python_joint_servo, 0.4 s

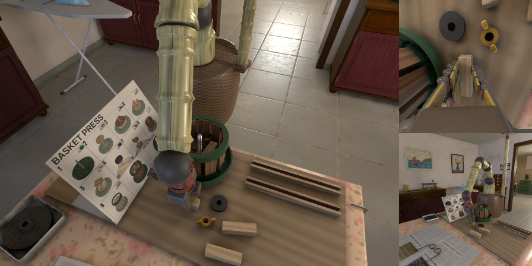R joints -28 38 33 70 5 53 -80, 546 291 833, -25 -6 -97, 94 23 -26, 28. Torso joints 264. Base. Camera 852 516 1519, -60 -36 -71, -52 86 0
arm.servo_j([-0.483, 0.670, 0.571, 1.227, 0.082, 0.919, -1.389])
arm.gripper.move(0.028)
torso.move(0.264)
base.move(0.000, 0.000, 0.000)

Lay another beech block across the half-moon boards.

arm.servo_j([-0.487, 0.596, 0.548, 1.259, 0.066, 0.989, -1.414])
arm.gripper.move(0.017)
